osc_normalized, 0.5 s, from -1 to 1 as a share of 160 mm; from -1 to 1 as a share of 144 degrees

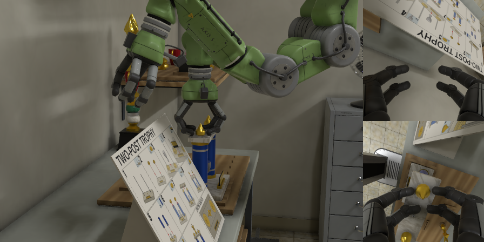R 404 161 948, 0 0 -100, 94 34 0, 31, tips 18 -24 131, 18 23 131, -18 13 127, -18 -13 127. L 507 471 1084, 35 19 -92, -49 87 -1, 54, tips 18 35 134, 18 -35 134, -18 -34 134, -18 35 134. Base. Camera 157 1586 1270, 20 -96 -19, -98 -20 0

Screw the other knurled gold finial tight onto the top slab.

[0.062, 0.088, 0.002, -0.001, -0.001, 0.417, 0.43, 0.000, 0.003, -0.006, 0.000, -0.018, -0.004, 0.000, 0.016, 0.011, 0.000, -0.015, 0.007, 0.000, 0.000, 0.000, 0.000, 0.000, 0.000, 0.14, 0.000, 0.000, 0.000, 0.000, 0.000, 0.000, 0.000, 0.000, 0.000, 0.000, 0.000, 0.000, 0.000, 0.000, 0.000]
